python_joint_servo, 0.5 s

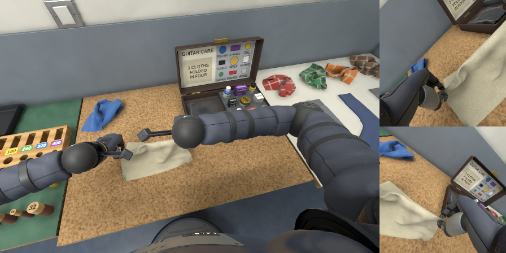R joints 61 24 -84 125 27 -103 93, 424 -23 126, -1 0 -100, 100 -4 -1, 0, tips 16 39 123, 16 54 124, 7 45 62, -11 43 56, -22 42 51. L joints 44 61 -76 130 21 -68 71, 427 200 61, 0 0 -100, -99 11 0, 0, tips 14 -41 122, 16 -54 124, 7 -45 63, -10 -43 56, -22 -42 51. Torso joints 746. Base. Head -8 55. Camera 121 -10 626, 57 -8 -82, -14 -99 0
right.servo_j([1.069, 0.420, -1.472, 2.183, 0.480, -1.805, 1.615])
right.gripper.move(0.000)
right.move_thumb(0.016, 0.039, 0.123)
right.move_index(0.016, 0.054, 0.124)
right.move_middle(0.007, 0.045, 0.062)
right.move_ring(-0.011, 0.043, 0.056)
right.move_little(-0.022, 0.042, 0.051)
left.servo_j([0.774, 1.072, -1.334, 2.274, 0.373, -1.184, 1.247])
left.gripper.move(0.000)
left.move_thumb(0.014, -0.041, 0.122)
left.move_index(0.016, -0.054, 0.124)
left.move_middle(0.007, -0.045, 0.063)
left.move_ring(-0.010, -0.043, 0.056)
left.move_little(-0.022, -0.042, 0.051)
torso.move(0.746)
base.move(0.000, 0.000, 0.000)
head.move(-0.140, 0.958)

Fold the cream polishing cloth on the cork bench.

right.servo_j([1.117, 0.429, -1.423, 2.151, 0.537, -1.767, 1.533])
right.move_thumb(0.020, 0.068, 0.109)
right.move_index(0.023, 0.026, 0.109)
right.move_little(-0.022, 0.042, 0.050)
left.servo_j([0.888, 1.103, -1.253, 2.292, 0.572, -1.228, 1.148])
left.move_thumb(0.019, -0.068, 0.109)
left.move_index(0.022, -0.027, 0.110)
left.move_little(-0.021, -0.042, 0.051)
head.move(-0.143, 0.957)
